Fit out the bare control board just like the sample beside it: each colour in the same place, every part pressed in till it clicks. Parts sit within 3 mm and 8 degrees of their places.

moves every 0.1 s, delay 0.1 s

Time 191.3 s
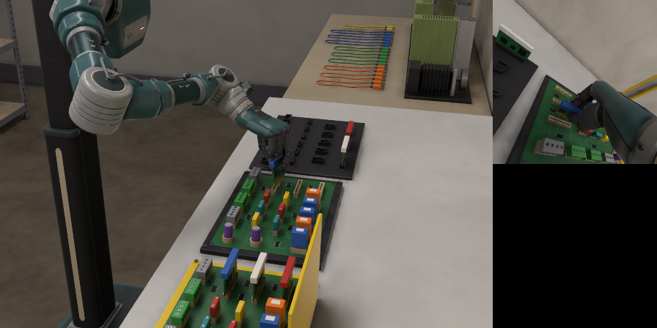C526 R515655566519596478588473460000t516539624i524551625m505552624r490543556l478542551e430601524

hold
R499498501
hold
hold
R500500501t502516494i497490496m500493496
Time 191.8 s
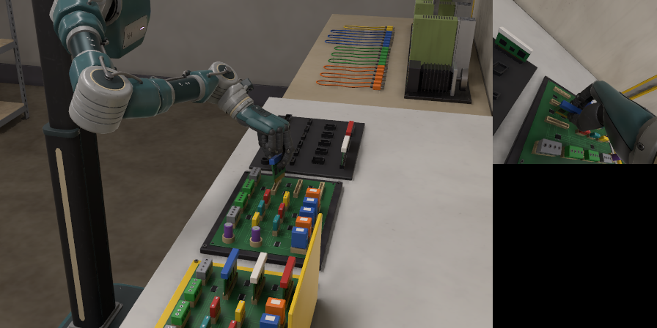C526 R515653566519596478588473461000t516539624i524551625m505552624r490543556l478542551e430600524

Rt501505498i499497499m500498499
R499494502t500499500i500501500m500501500
R499488502t500499500m500502500
R500486502t500499500i500502500m500502500
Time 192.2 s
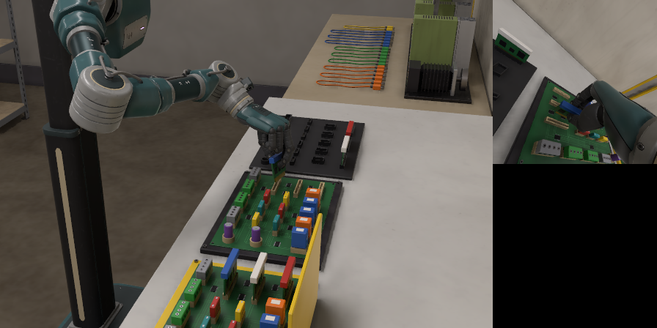C526 R515653566519596478588474461000t516537624i523552626m505552624r490543556l478542551e430600524

R502488504t500498500i500502500m500502500
R510492510501498501500t500495500i500507500m500506501r500499501l500499501e512495503
R520496518503497503500t499489500i500514500m500512501r500499502l500500503
R530499527504496505500t499487500i500516500m501515501r500498506l501498505
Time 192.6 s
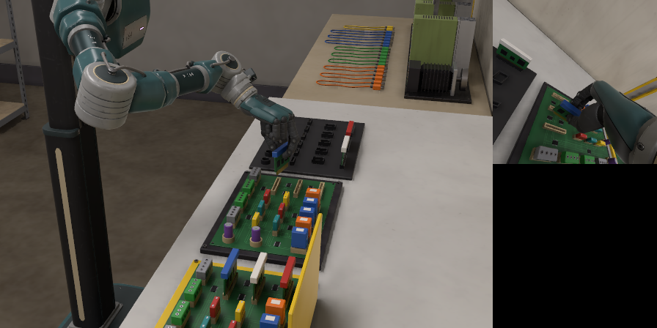C526 R518648569518596479589475462009t516533624i523557626m505557624r490543556l478541552e432598525

R538499534505496506500r500499504l501499503
R541499536506495506500t500496500r500499507l501498504
R541499536506495505500m501502500r500499505e538499525
R541499536506495505500l501499503
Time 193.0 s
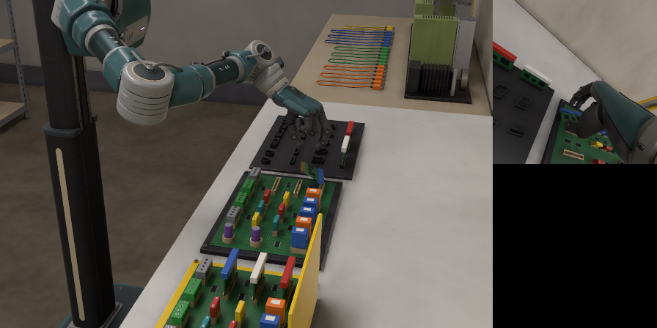C526 R535648583510599488593486466033t515522624i523571626m506570625r490541563l479539557e449600533

R541498536506495506500r500500502l500500502
R537499533506495505500
R532500529505496504500
R521503519503497502500
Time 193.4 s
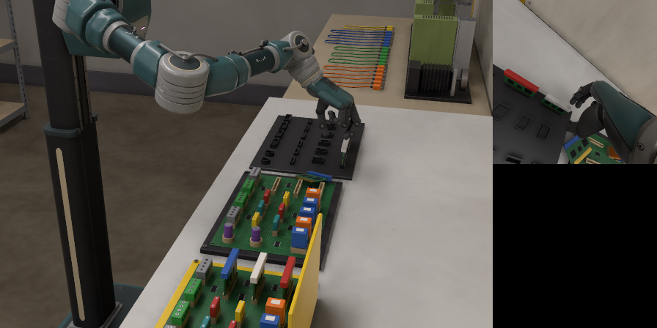C526 R551648598502600497596497472033t515522624i523571626m506571625r490540566l478539559e464599546

R511505510502499501500
R503504504
hold
R499500501
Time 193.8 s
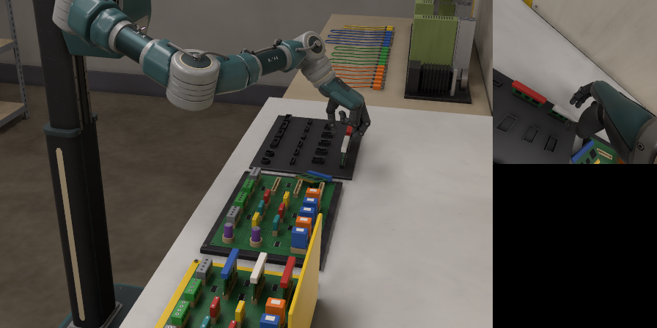C526 R556650602500600500596500474033t515522624i523571626m506571625r490540566l478539559e469600553

hold
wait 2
R501509500t500505500i500494500m500496500
R502517500e500505503
R501517501i500494500m500496500
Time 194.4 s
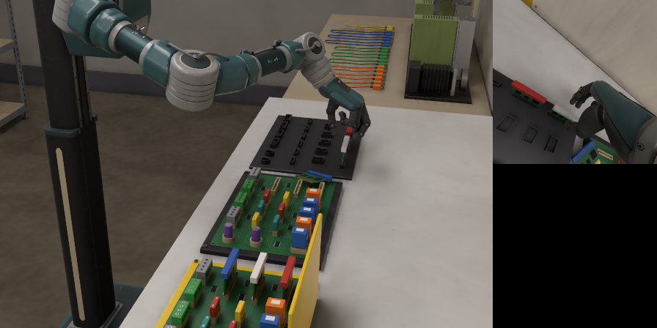C526 R556650602500600500596500474033t515522624i523571626m506571625r490540566l478539559e469601553

R500511501t500504500i500494499m500496500
R499506501i500494500m500496500
Rt500504500i500495500m500496500
Rt500504500i500496500m500496500
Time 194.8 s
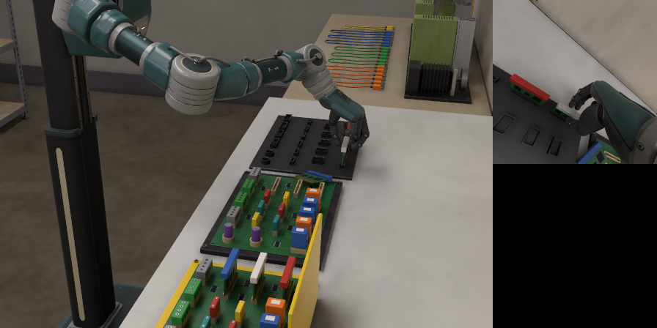C526 R557657601500600500596500474019t515529624i523561625m506565625r490540566l478539559e469603554

Rt500504500i500494500m500496500
Rt500504500m500495500
R499498501t500502500m500495500
R499494501t500499500i500500499m500495500
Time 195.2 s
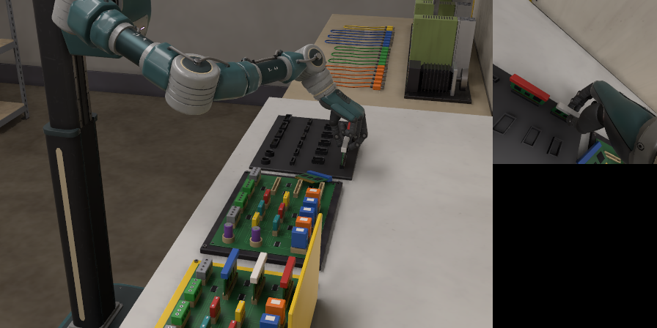C526 R557657601500600500596500474011t515532625i524556626m506560625r490540566l478539559e469603554

R499488501m500495500
R499484501t500503499i500497499m500500499
R498483500t501513496i499493498m500498498r500500499l501500499
R492489493t501521493i498490497m499494496r500500497l501500497
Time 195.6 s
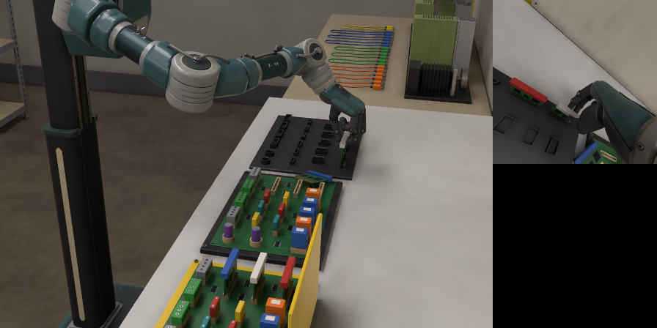C526 R557653601500600500596500474010t515530625i524556625m506555625r490540566l478539559e469601553

R486496484t503526490i497488495m499490495
R477499473t503524491m499489495r500500497e479497474
R471499466i497487495r500500497l501501498e470496467
R467499462500499500500l501501498e465496466
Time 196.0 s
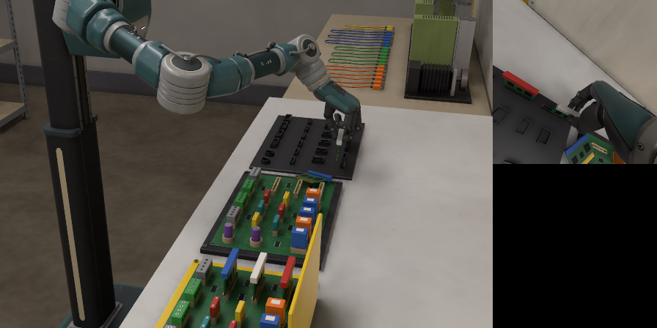C526 R551650594500600500596500474006t515534624i524555625m506556625r490540563l479539557e464600546

R467500461r500500497l501501498e462496468
R467500461l500500498e460494470
R468500462m500490495r500501497l500500498e460492473
R470500465
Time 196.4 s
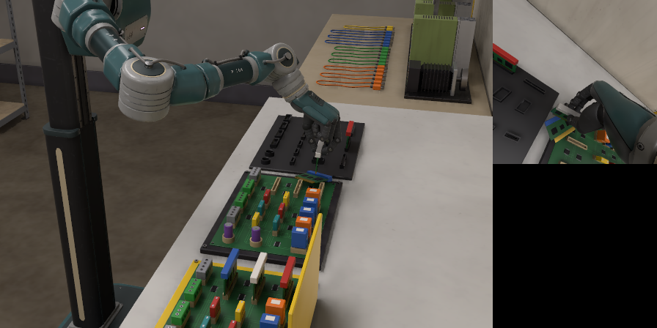C526 R537650577501600500597499474006t515534624i524555626m506556625r490540560l479540554e447597531

R475500471r500501497l500501498
R483501482499500500500
R491503491
R497502497r500501499l500501499
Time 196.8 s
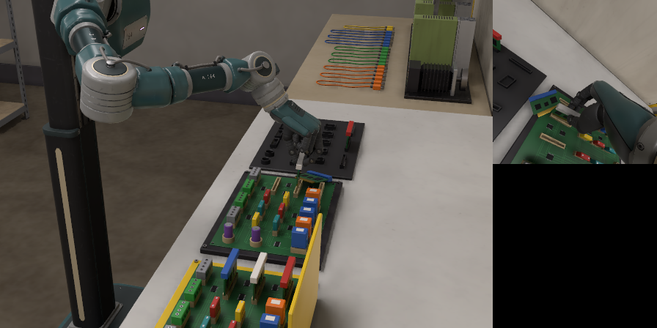C526 R527650564501600500597499474006t515534624i524554626m507556625r490541557l479541552e433595524

R499501500
hold
hold
R499499501501503496500
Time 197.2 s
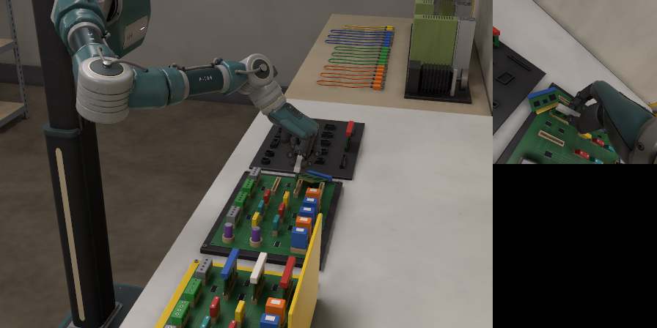C526 R526651563501600499597499474006t515534624i524554626m507556625r490542556l478542551e432595524

R499499500501506493500
R498501500501505494500
R499503501
R500504502
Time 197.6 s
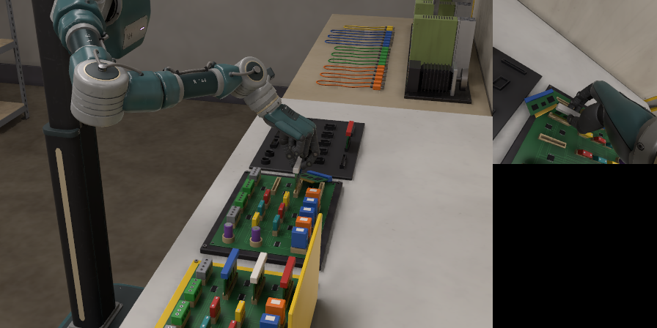C526 R526651563507600500595493469006t515534624i524554626m507556625r490542556l478542551e430596523

R500503502
R499503501t504523491r499501500
R499504501
R499507501
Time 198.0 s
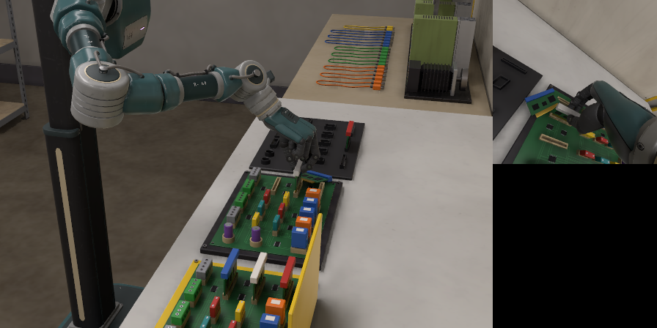C526 R526653563508600501595493469006t515534624i524554626m507556625r490543556l478542551e430597523

R499511501
R499514501
R499516501
R498515501t504522492i497486494
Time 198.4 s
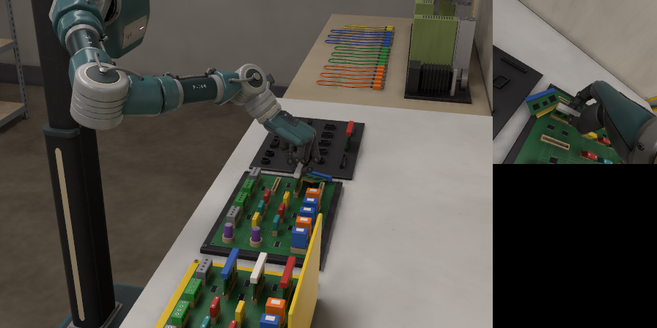C526 R526655563509600500595492469006t515534624i524555626m507556625r490543556l478542551e430598524

R498510501t503523491i497488495
R498506501
R498501501
R498499501
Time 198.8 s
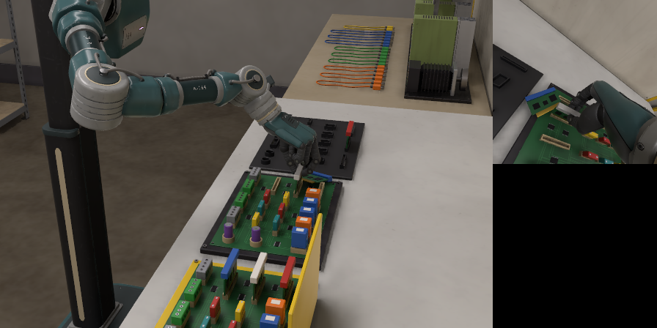C526 R526656563509600501595492469006t515534624i523555626m507556625r490543556l478542551e430599524

R498498501
hold
hold
R499498501
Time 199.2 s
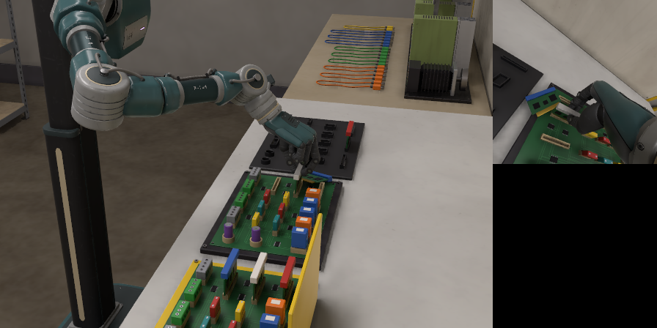C526 R526655563508600501595493469006t515534624i523555626m507556625r490543556l478542551e430598524

hold
R499498501
R499497501
hold
hold
